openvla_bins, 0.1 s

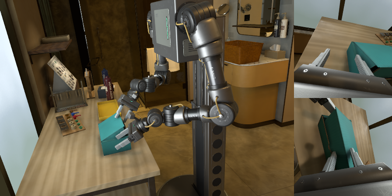R -143 110 1233, -45 87 -20, -78 -49 -39, 43. L -134 205 1068, -82 55 14, -9 -36 93, 79. Base. Camera 641, -9 -93 -35

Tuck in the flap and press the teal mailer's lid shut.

130 127 128 130 131 120 98 128 128 128 128 128 128 185 128 128 128
